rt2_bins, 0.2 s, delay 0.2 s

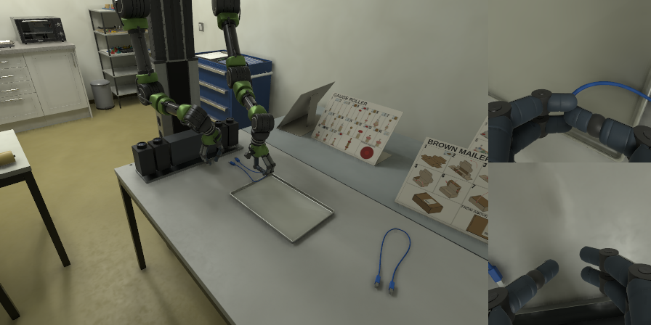R 465 -56 822, -1 -1 -100, 6 -100 1, 21, tips 0 -20 145, 12 19 147, -12 19 146. L 664 105 803, 45 10 -89, -87 -17 -46, 0, tips 0 4 127, 12 -2 129, -12 -4 130. Base. Camera 1483 -526 1479, -73 46 -51, 52 85 3

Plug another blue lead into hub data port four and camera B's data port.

0 125 133 126 129 128 130 212 128 128 128 128 128 128 128 128 128 132 129 122 130 123 126 255 128 133 130 128 123 130 128 123 130 128 128 128
